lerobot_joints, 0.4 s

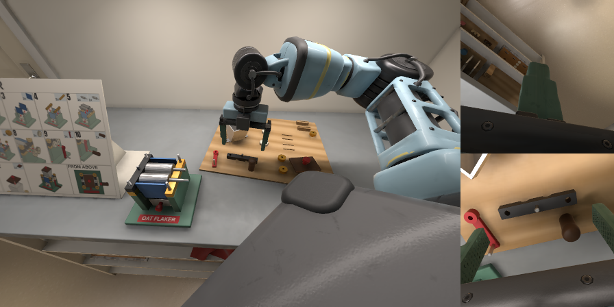R joints 140 67 -99 119 -79 95 106, 434 -326 82, 0 0 -100, -82 -57 0, 110. L joints 166 69 -98 113 120 -115 34, 374 362 248, 0 0 -100, 26 97 0, 0. Torso joints 361. Base. Head -42 44. Camera 191 -55 386, 54 -48 -69, -67 -75 0
{"right_j1.pos": 140.0, "right_j2.pos": 67.1, "right_j3.pos": -98.9, "right_j4.pos": 118.8, "right_j5.pos": -78.8, "right_j6.pos": 94.5, "right_j7.pos": 106.4, "right_grip.pos": 100, "left_j1.pos": 165.8, "left_j2.pos": 69.2, "left_j3.pos": -98.0, "left_j4.pos": 113.0, "left_j5.pos": 120.1, "left_j6.pos": -114.8, "left_j7.pos": 34.4, "left_grip.pos": 0, "t1.pos": 361.2, "forward.pos": 0.0, "left.pos": 0.0, "turn_left.pos": 0.0, "pan.pos": -41.8, "tilt.pos": 44.0}

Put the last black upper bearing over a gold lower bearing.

{"right_j1.pos": 137.8, "right_j2.pos": 67.6, "right_j3.pos": -101.2, "right_j4.pos": 119.7, "right_j5.pos": -81.7, "right_j6.pos": 91.2, "right_j7.pos": 106.4, "right_grip.pos": 100, "left_j1.pos": 165.8, "left_j2.pos": 69.2, "left_j3.pos": -98.0, "left_j4.pos": 113.0, "left_j5.pos": 120.1, "left_j6.pos": -114.8, "left_j7.pos": 34.4, "left_grip.pos": 0, "t1.pos": 361.1, "forward.pos": 0.1, "left.pos": 0.3, "turn_left.pos": 0.0, "pan.pos": -41.8, "tilt.pos": 43.9}
